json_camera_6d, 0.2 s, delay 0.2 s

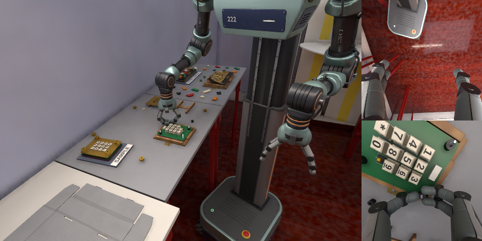R -60 14 1115, 6 85 53, -100 9 -4, 3, tips 0 -13 130, 12 7 130, -12 7 130. L 346 136 702, 6 85 53, 85 23 -47, 126, tips 0 75 145, 12 -74 147, -12 -74 147. Base. Camera 621, -6 -85 -53
{"right": {"position": [-0.060, 0.014, 1.115], "rotation": [0.081, 0.522, -0.849, -0.995, 0.091, -0.039], "gripper": 0.003, "thumb": [0.000, -0.013, 0.130], "index": [0.012, 0.007, 0.130], "middle": [-0.012, 0.007, 0.130]}, "left": {"position": [0.346, 0.136, 0.702], "rotation": [0.521, -0.475, 0.709, 0.852, 0.232, -0.470], "gripper": 0.126, "thumb": [0.000, 0.075, 0.145], "index": [0.012, -0.074, 0.147], "middle": [-0.012, -0.074, 0.147]}, "base": [0.000, 0.000, 0.000]}

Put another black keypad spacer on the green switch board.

{"right": {"position": [-0.059, 0.017, 1.117], "rotation": [0.085, 0.521, -0.849, -0.995, 0.092, -0.043], "gripper": 0.000, "thumb": [0.000, -0.010, 0.128], "index": [0.012, 0.006, 0.130], "middle": [-0.012, 0.006, 0.130]}, "left": {"position": [0.346, 0.136, 0.702], "rotation": [0.521, -0.475, 0.709, 0.852, 0.231, -0.471], "gripper": 0.126, "thumb": [0.000, 0.075, 0.145], "index": [0.012, -0.074, 0.147], "middle": [-0.012, -0.074, 0.147]}, "base": [0.000, 0.000, 0.000]}
